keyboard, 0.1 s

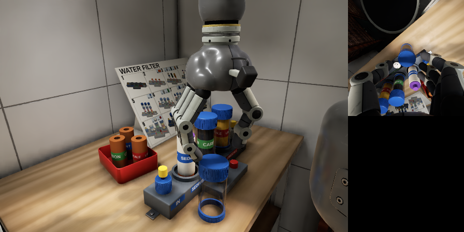R 75 188 377, 0 100 1, -99 0 -16, 68, tips 0 -47 176, 30 45 178, 0 45 178, -30 45 178. Camera 1081, -1 34 94, 100 3 0

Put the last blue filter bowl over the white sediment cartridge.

> a2 f8 s1
